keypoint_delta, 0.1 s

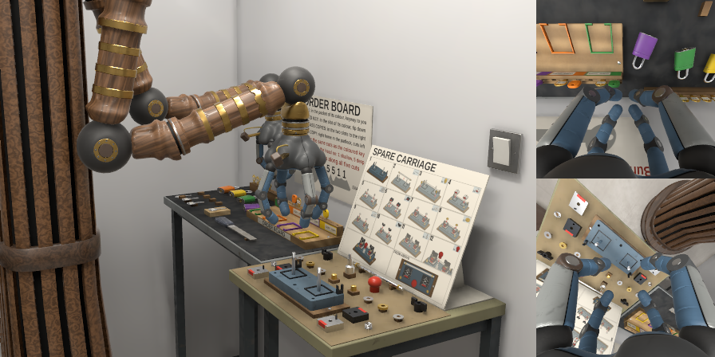R 59 414 1432, 0 100 0, -38 0 92, 78, tips 0 -49 179, 49 0 179, 0 48 179, -48 0 179. L 39 475 2104, 10 99 4, -95 9 30, 24, tips 0 22 179, 22 0 179, 0 -22 179, -22 0 179. Base. Camera 598, 0 23 97, 100 0 0

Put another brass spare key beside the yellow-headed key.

R500500500502500497498500505t500500500i500500500m500500500r500500500 L486498549502501505511499503t500501500i500500500m500500500r500500500 B500500500
